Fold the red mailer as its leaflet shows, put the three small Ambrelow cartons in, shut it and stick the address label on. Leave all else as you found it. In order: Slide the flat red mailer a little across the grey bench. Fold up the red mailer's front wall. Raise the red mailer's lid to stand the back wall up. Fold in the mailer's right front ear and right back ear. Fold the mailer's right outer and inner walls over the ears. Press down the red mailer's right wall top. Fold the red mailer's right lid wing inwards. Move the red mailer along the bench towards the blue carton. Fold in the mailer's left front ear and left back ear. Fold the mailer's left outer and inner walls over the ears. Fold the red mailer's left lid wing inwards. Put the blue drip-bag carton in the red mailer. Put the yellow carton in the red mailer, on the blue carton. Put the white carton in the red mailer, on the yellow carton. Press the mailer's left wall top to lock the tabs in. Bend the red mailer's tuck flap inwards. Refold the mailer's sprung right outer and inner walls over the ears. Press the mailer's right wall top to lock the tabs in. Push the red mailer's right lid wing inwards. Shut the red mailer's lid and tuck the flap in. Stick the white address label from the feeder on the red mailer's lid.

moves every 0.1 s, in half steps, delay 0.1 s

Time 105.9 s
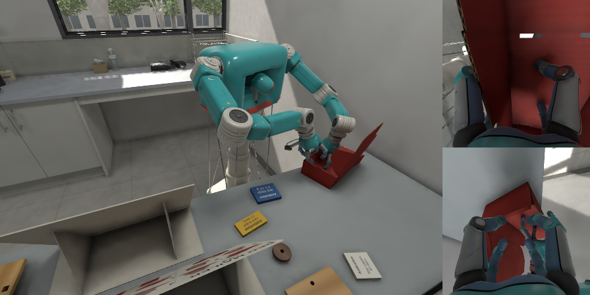C535 R597629422545589506550469581048t500469623i530500623m500531623r469500623e509573384 L622651446488598513599513490083t500547623i549500623m500451623r434500620e639594511

R495502506482476522500t500504498i494500498m500494498r506500498
R499502502480476523500t500501501i501500501m500500501r500500501
R504506499480474523500t500503499i496500499m500496499r504500499
R508508498482474522500t500500501i501500501m500500501r499500501
R510510497481476520500t500503499i495500499m500495499r505500499
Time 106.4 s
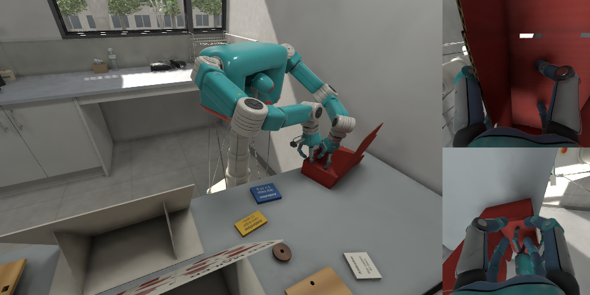C535 R596630422526597498532494594039t500473623i526500623m500526622r474500622e520566387 L622651446488598513599513490083t500547623i549500623m500451623r434500620e639594511

R510510497481476520500t500501501i500500501m500500501r500500501
R510518497483478520500t500503499i495500499m500495499r505500499
R507528496488482514500t500502501i499500501m500499501r501500501
R504544499492490509500t500504499i494500498m500495498r506500498
R502554499t500509497i487500495m500488495r513500495
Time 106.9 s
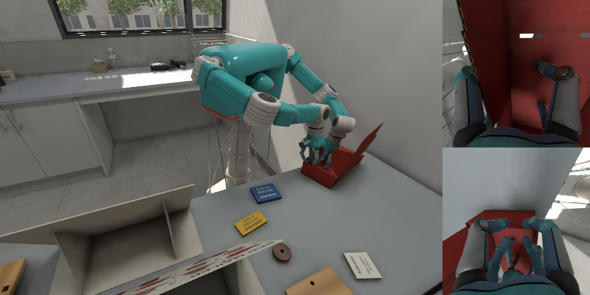C535 R598636421512598487513511598033t500476623i522500623m500523623r477500623e530564393 L622651446488598513599513490083t500547623i549500623m500451623r434500620e639594511

R502546499t500502500i499500500m500499500r501500500
R500528500t500505498i492500497m500493497r507500497
R502514501t500511495i484500492m500485493r515500492
Rt500516491i477500486m500478487r522500486
Rt500509496i484500491m500487493r515500492
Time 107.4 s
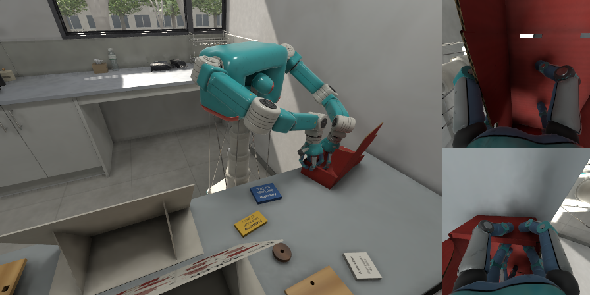C535 R598644421511598486513512598012t500486619i514500620m500512618r487500619e532569396 L622651446488598513599513490083t500548623i550500623m500451623r434500620e639594511

Rt500506497r513500493
Rt500510494i478500486m500483489r519500488
Rt500511493m500482488
Ri477500485r520500487
hold
hold
Rt500510494
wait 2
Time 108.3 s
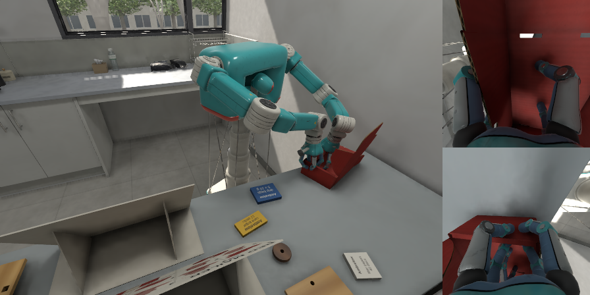C535 R598644421511598486512512598011t500487619i514500620m500512618r487500619e532569396 L622651446488598513599513490083t500548623i550500623m500451623r434500620e639594511

hold
L496500514t500501500i500500501m500499500
L495476518t500504500i503500500m500496500r511500503
R500500500 L498448515t500509500i508500500m500491500r506500502
R496500499 L498424509i506500500m500493500r502500501e522466497
R484500494500500500500 L497418509502500501500t500510500i509500500m500491500r496500500e531450499
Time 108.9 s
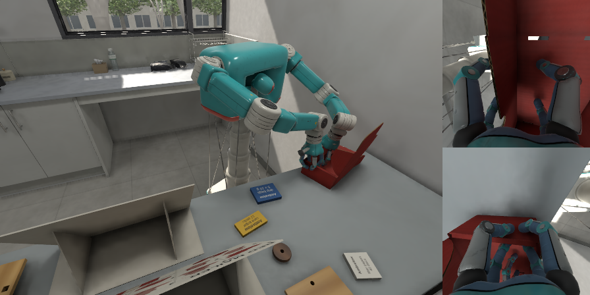C535 R598644421511598486512512599011t500487619i514500620m500512618r488500619e532569396 L622646449486598517598515490090t500552623i552500623m500448623r443500623e641592511

R467500487500498500500 L493422511501498502500t500504500i503500500m500497500r499500500e535440500
R447500478500496500500 L476440509498488501500t500506500i506500500m500494500r495500500e529446500
R431500473498494501500 L455460509497478497500t500501500i502500500m500498500r498500500e517468501
R424502471498494501500 L438476508497470497500t500505500i505500500m500495500r495500500
R422502471500494500500 L432484510495464497500t500502500i503500500r497500500
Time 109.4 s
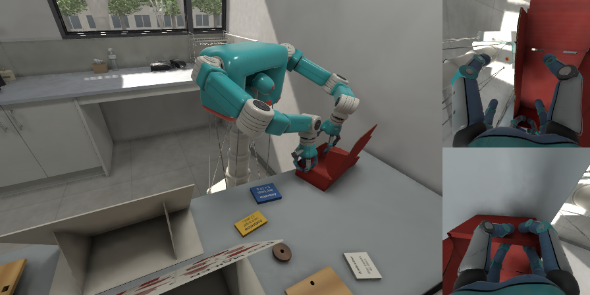C535 R590644417511599487510512599011t500487619i514500620m500512618r488500619e523568390 L618630451486598516599515495108t500561623i561500623m500440624r439500623e648580512

R422502469500494500500 L443490511494462495500t500505500i505500500m500495500r495500500
R424502469498494501500 L465496515494462495500t500502500r497500500
R438502475498496501500 L506504519494462495500t500504500i504500500m500496500r496500500
R456502484 L545510526494462495500r497500500
R475502493500498500500i477501484m501482488r519501487 L565512528494462495500t500504500i503500500m500497500r496500500
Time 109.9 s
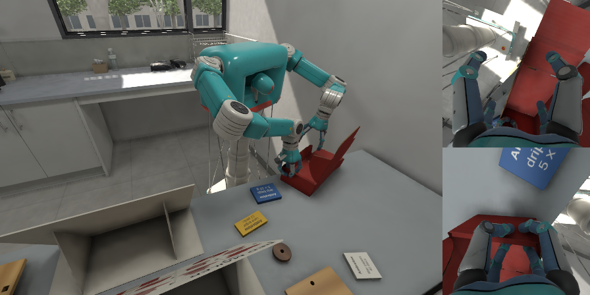C535 R570644409512598487505512599011t500487619i514500620m500512618r488500619e506566381 L607628455486599506595511531120t500567623i567500623m500433624r433500623e649583515

Ri477501484m501482488r519501487 L566514526494462495500i503500500m500497500
Ri477501484m501482488r519501487 L560522517494462495500t500503500i503500500m500497500r497500500
R496502499t500507496i481501488m501485491r516501490 L553532509494464495500t500502500i503500500m500497500r498500500
Rt500504498i486502492m501490495r511502494 L541536496494468495500
Rt500502499i490501495m501494497r507501496 L526536490494472495500
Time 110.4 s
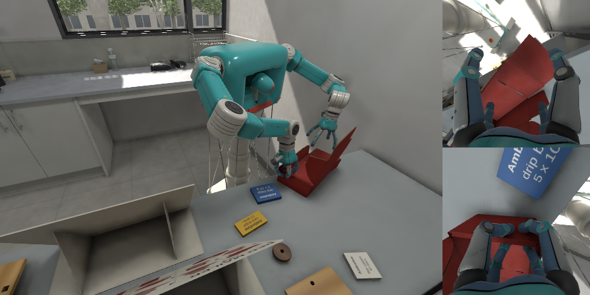C535 R567644409513598488504512599011t500487619i514500620m500512618r488500619e503565380 L622633459489599497580510558126t500572623i572500623m500428623r428500623e653586529

R496498499t500501500i497500499m500498499r503500499 L512524490497484497500
R496490499t500500499i501500500m500501500r499500500e504488499 L503508497
R496468501t500499500i502500500m500502500r498500500
R497446503t500501500i500500499m500499500r501500500
R498438507t500499500i501500500m500501500r500500499
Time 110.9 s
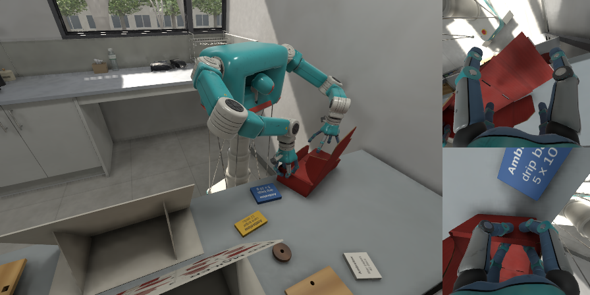C535 R566642408512598488504512599015t500485620i516500620m500514619r486500620e503562380 L627639457492599493570510570126t500572623i573500623m500427623r427500623e653588531

R500446508501500502500t500497500i503500500m500503500r497500500
R505466509501500504500t500484501i516500502m500517502r483500501
R510484512503498503500t500490502i510500503m500512503r488500503 L500498500
R513494515503498503500t500486502i514500502m500516503r484500503
R513496515503500503500t500494502i507500501m500508502r493500502
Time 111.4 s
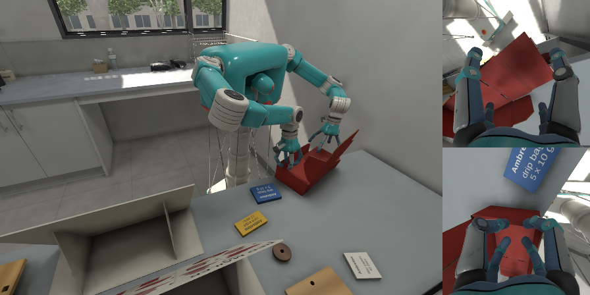C535 R567631410511599489503511599037t500474621i526500622m500524621r475500621e504556379 L627639457492599493570510570126t500572623i573500623m500427623r427500623e653588530

R511496515503500503500t500489501i511500501m500512501r488500501
R511496515505498503500t500496501i505500501m500505501r495500501
R513498515t500491500i509500500m500510500r490500500 L498498501500498500500
R511498515503500503500t500496500i504500500m500504500r496500500
R509500516503500503500t500492500i509500500m500509500r491500500
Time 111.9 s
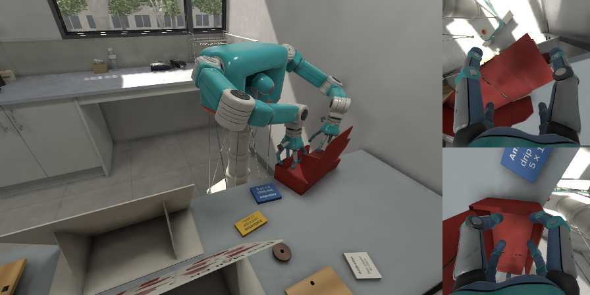C535 R571631414508599492502508600061t500463623i537500623m500537623r463500623e509557381 L627639457492599493570510571126t500572623i573500623m500427623r427500623e652588530

R509504516503500503500t500497500i504500500m500504500r497500500
R508508514503500503500t500492500i508500500m500508500r492500500
R508508514503498503500t500496500i504500500m500504500r496500500
R507506515503498503500t500493500i508500500m500508500r492500500
R507506517503500503500t500497500i504500500m500504500r496500500
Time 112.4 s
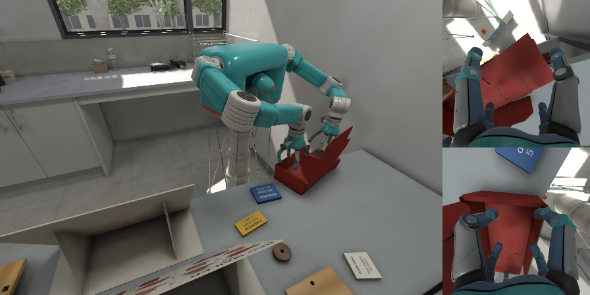C535 R574633418505600495501505600080t500453623i546500623m500546623r454500623e513559383 L627639457492599493570510571126t500572623i573500623m500427623r427500623e652588530

R508508514503500503500t500493500i507500500m500507500r493500500
R508508514503498503500t500496500i504500500m500504500r496500500
R507506515505498503500t500493500i507500500m500507500r493500500
R507506515505500503500t500497500i503500500m500503500r497500500
R508506514t500496500i505500500m500505500r495500500
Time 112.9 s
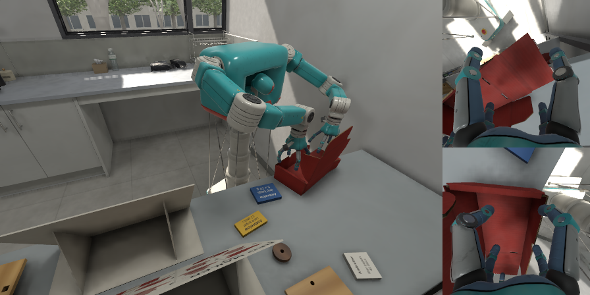C535 R576635421502600498500502600093t500446623i553500623m500553623r447500624e517561385 L627639457492599493570510571126t500572623i573500623m500427623r427500623e652588530

R508504512501500502500m500503500
R502502508501500502500
hold
hold
hold
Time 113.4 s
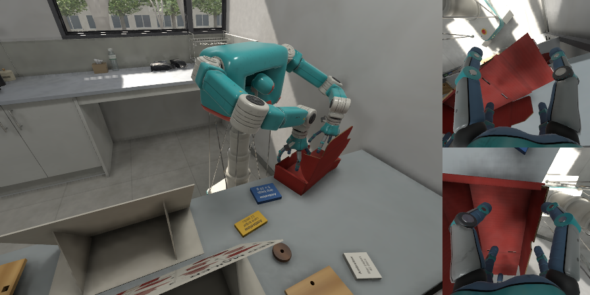C535 R577637424500600500500500600103t500442623i559500624m500558623r441500624e519563386 L627639457492599493570510571126t500572623i573500623m500427623r427500623e652588530

hold
hold
R496496501 L499498502
hold
R498496501
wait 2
Lt500502499i502500499m500498499r498500499
Lt500511495i511500495m500489495r489500495
Lt500523486i522500486m500478486r477500486
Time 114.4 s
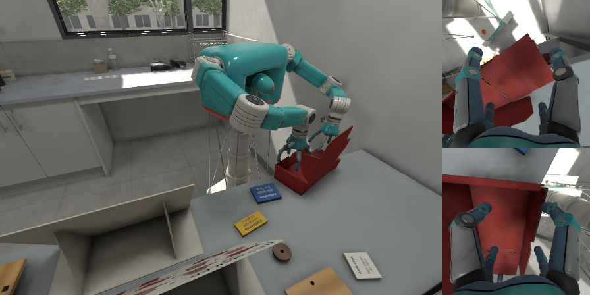C535 R577636424500600500500500600103t500442623i559500624m500558623r441500624e519563386 L627639457492599493570510571126t500573623i573500623m500427623r427500623e652588531

Lt500527479i527500479m500473479r472500479
Lt500521481i521500480m500479480r478500480
hold
Lt500504496
hold
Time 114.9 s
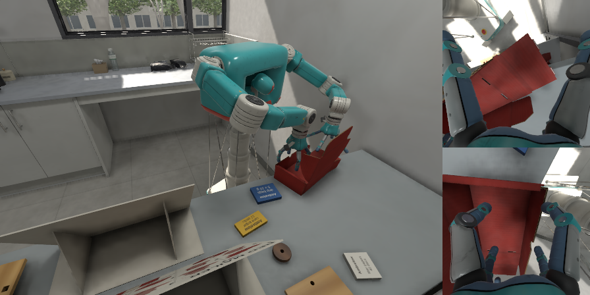C535 R577636424500600500500500600103t500442623i559500624m500558623r441500624e519563386 L627639457492599493570510571126t500600604i601500604m500399604r399500604e652588531

Lt500504496
Le490516503
L496498501e475542506
Le462560505
L497498503e454564501
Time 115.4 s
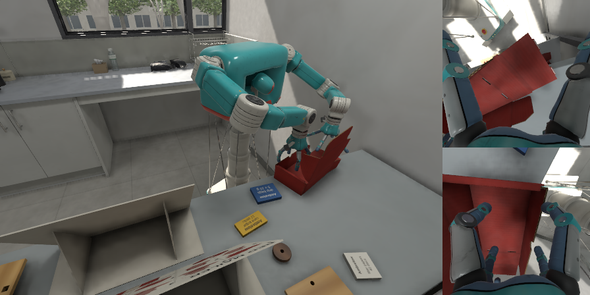C535 R577636424500600500500500600103t500442623i559500624m500558623r441500624e519562386 L627639457492599493570511571126t500604600i602500603m500398603r398500603e650592531

L497498503500502500500e451560498
Le448556495
Le445552490
Le453540491
L498496501
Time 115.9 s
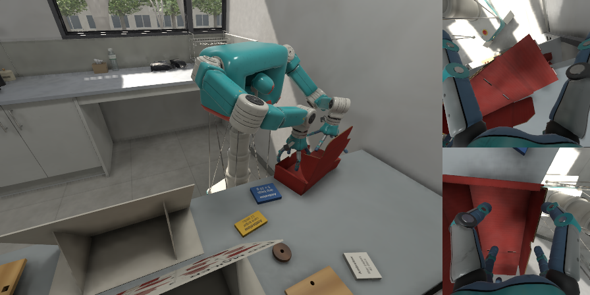C535 R577636424500600500500500600103t500442623i559500624m500558623r441500624e519563386 L627639457492599492570511570126t500604600i602500603m500398603r398500603e639606531

hold
hold
hold
R498498509500506500500 L499498498t500500501i503500497m500497497r497500497
R497504518500514500500 L497500497t500497503i501500500m500499500r499500500e508492498
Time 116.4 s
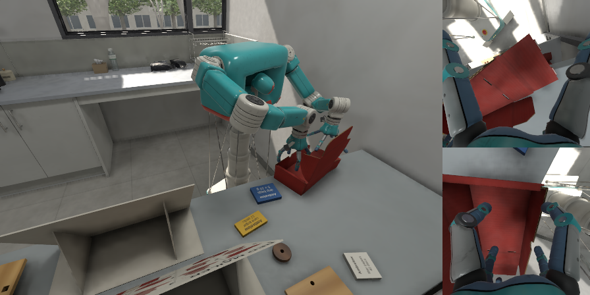C535 R577636424500600500500500600103t500442623i559500624m500558623r441500624e519563386 L627639458492599492570511570126t500605600i602500603m500398603r398500603e634610530

R498528520502514499500 L493502492500502500500t500497504i498500503m500502503r502500503e510488493
R498552513502510501500 L490504486500504500500t500500501i497500503m500503503r503500503e509488489
R498568507503506503500 L486506481500504500500t500499500i497500503m500503503r503500503e506490484
R499568502 L485508479500504500500t500498501i495500504m500505504r505500504e503490482
R500558500503500503500 L483508480500506500500t500501499e498492480
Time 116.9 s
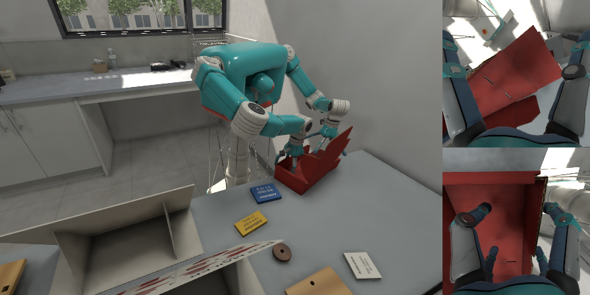C535 R577648427499600502510498599103t500442623i559500624m500558623r441500624e521570388 L625641454492599493572510569126t500599606i600500605m500401605r401500605e636608528

R500544500505500503500 L483508480500506500500t500494503i495500504m500505504r505500504
R498526501 L483508480500506500500t500500499i497500503m500503503r503500503
R496522501i499500500 L487508479500506500500t500496504i489500508m500511508r511500508
R496522501 L489508476500506500500t500498501i496500503m500504503r505500503
L485508477t500492506m500502501r509500506
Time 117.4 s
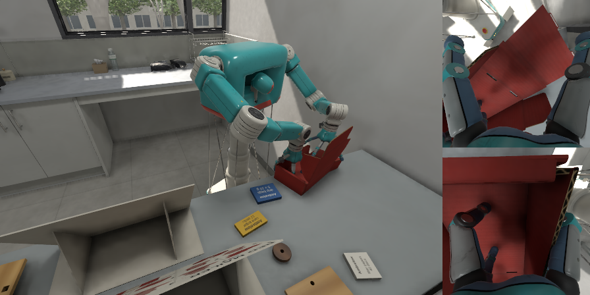C535 R577654427499600502511498599104t500441623i559500623m500558623r441500623e521574390 L621643448493599493575510565126t500596608i590500613m500410613r404500608e635606522

L485508486501506502500t500492505i500500499m500500499r506500504
R496520499506498506500i499500500 L485506492t500493505i495500503m500505503r510500507
Lt500493505i498500501m500502501r513500509
L499498496t500494504i494500504m500506504r497500498
Rt500501501r500500501 L499496498t500495503i494500504m500506504
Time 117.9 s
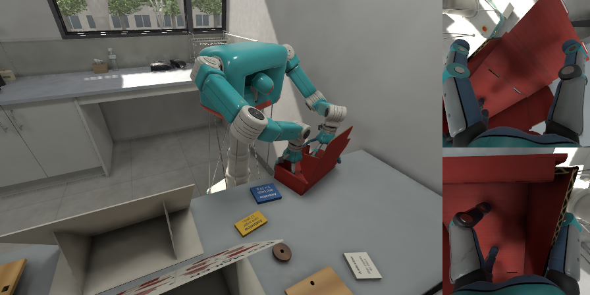C535 R577654427500600501511499599104t500441623i559500623m500558623r441500623e521575390 L619644446493599492576511564126t500585615i587500614m500413614r410500612e633606520

L499496498t500495503i494500504
Li499500500m500505503
L501496498t500497502i501500499m500505503
L501496498t500498502m500505503
Rt500502501 L501496498t500498502m500504503
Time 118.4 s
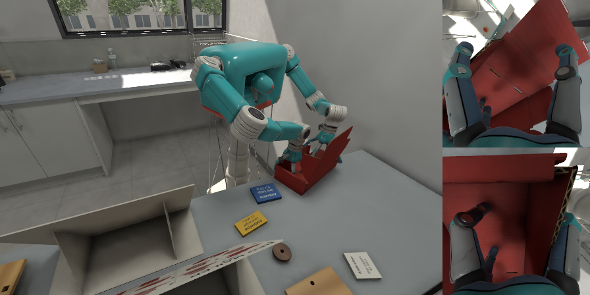C535 R577654427500600501511499599104t500441623i558500623m500558623r441500623e521574391 L618643446492599493577511563126t500579619i583500616m500421619r405500608e633606519

Lt500494504m500504503
Lt500496502m500505503
L502496499t500496502m500505502
Lt500498500i499500501m500505502r502500502
Lt500493502i489500506m500515504r510500507
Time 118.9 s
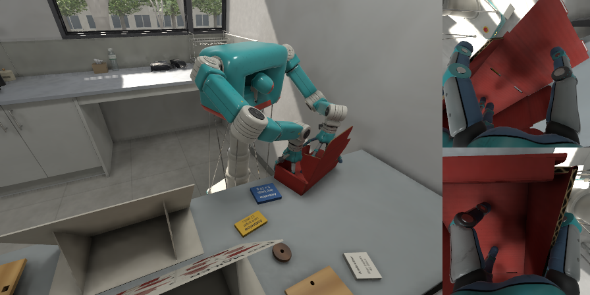C535 R577654427500600501511499599104t500441623i558500623m500558623r441500623e521574391 L618643446492599493577511563126t500573623i584500616m500427623r405500608e633606519

Rr500500502 Lt500498500i498500502m500501500r503500502
Li497500502r499500499
Lt500495502i493500503m500504501r504500503
Lt500494502i492500503
Lt500494502i492500504m500508502r507500505
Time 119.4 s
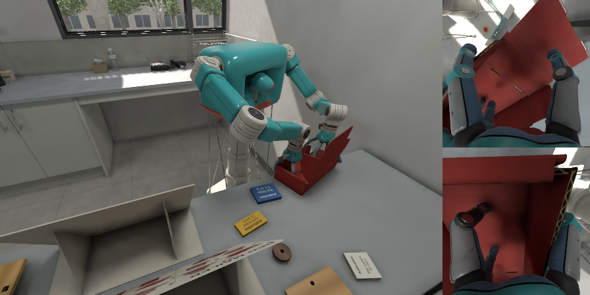C535 R577654427500600502511498599104t500441623i558500623m500558623r441500623e521574390 L618643446492599493577511563124t500569624i580500619m500432624r408500611e633606519

Lt500497500r505500503
Rt500503501 Lt500498500i495500502m500503500r505500503
Lt500498500i494500502m500502500
Lt500497499i493500503m500504499r506500503
Ri500500499 Lt500506498i495500502m500491497r503500502
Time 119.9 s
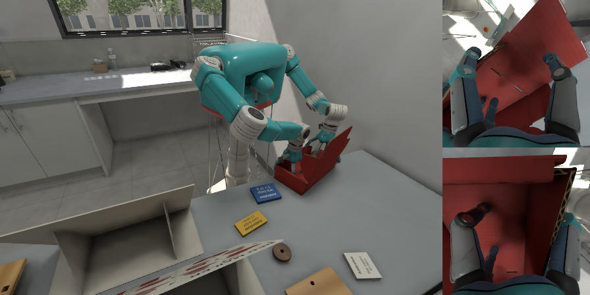C535 R577654427500600502511498599104t500441623i558500623m500558623r441500624e521574390 L618642446492599493577511563108t500562625i574500621m500441626r412500614e633606519

Rr499500501 Lt500500499i486500505m500500499r510500506
Ri501500500r499500501 Lt500490501i473500505m500515501r521500509
Rr499500500 Lt500477502i459500504m500533501r535500511
Lt500479501i463500501m500531499r533500508
Rt500503500 Lt500515497i515500496m500479496r503500501
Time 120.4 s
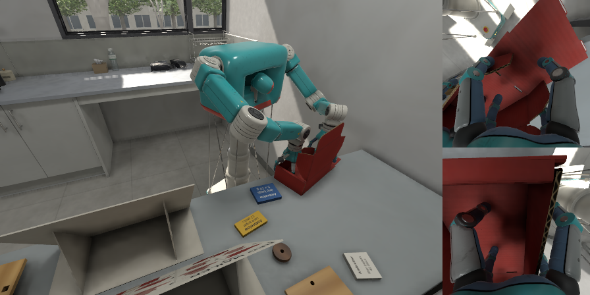C535 R577654427500600501510498599104t500441623i559500623m500558623r441500624e521574390 L618642446492599493577511563087t500553626i554500627m500453627r429500622e633606519

Lt500523497i531500494m500468497
Li536500492r489500498
Ri499500500 Li523500491r493500499
Li503500499
Li494500502
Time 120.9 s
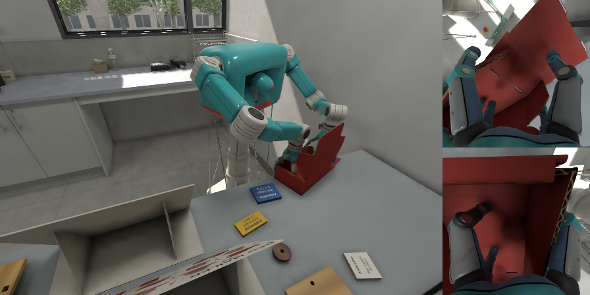C535 R577655427500600502510498599104t500441623i559500623m500558623r441500623e521575390 L619643446492599493577511563121t500568623i577500620m500433624r429500623e633606519

Lr501500500
Lt500497500i491500502m500502499r501500500
Rt500504502 Lt500492501i490500503m500507502r509500503
L502498499t500484502i479500504m500520503r522500505
Lt500477502i467500503m500533502r536500504
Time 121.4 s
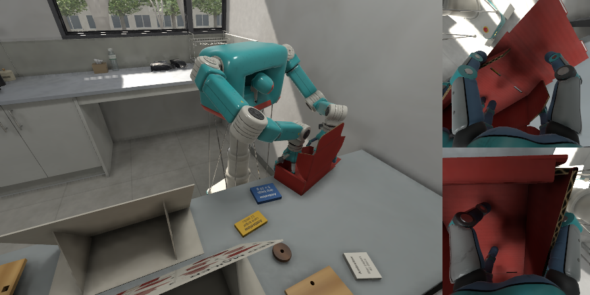C535 R577654427500600501510499599104t500441623i559500623m500558623r441500623e521574390 L618643446492599493577511563113t500563624i565500624m500436624r431500623e633606519

Lt500481501i470500502m500530501r533500503
Lt500491499i484500499m500514499r519500499
L499498498t500517498i520500496m500477497r483500495
Li528500495r473500494
L499498496i529500493r472500493
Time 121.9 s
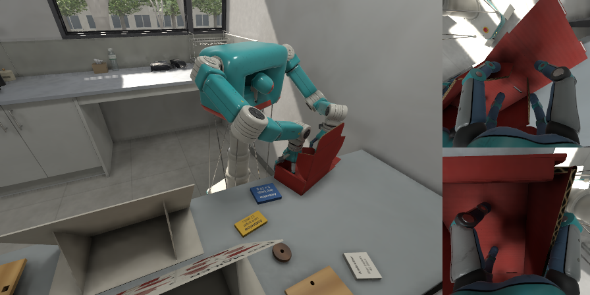C535 R577654427500600501510499599104t500441623i559500623m500558623r441500623e521574391 L619643446492599493577511563073t500547625i543500626m500460626r457500626e634606519

Li519500494r481500494
Rr499500502 Li503500499r494500498
Li495500502r504500502
Li492500503r508500503
Rt500504500 Lt500497500i491500502m500502500r510500503
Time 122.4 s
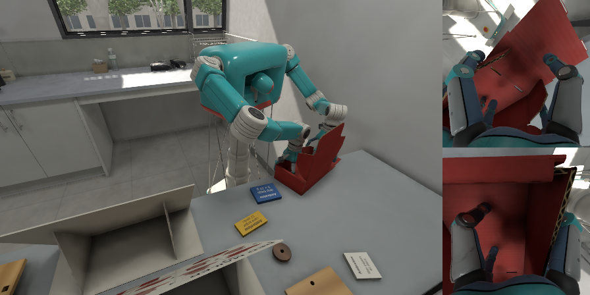C535 R577654427500600501510499599104t500441624i559500623m500558623r441500624e521574390 L618642445492599493577511563110t500562623i567500622m500438623r432500621e633606519

Lt500493501i489500503m500508502r513500503
Ri500500501 Lt500484501i477500502m500522501r524500502
Rr499500500 Lt500477499i465500499m500534498r536500499
Lt500479499i466500497m500532496r534500497
Lt500513499i514500498m500483499r486500498
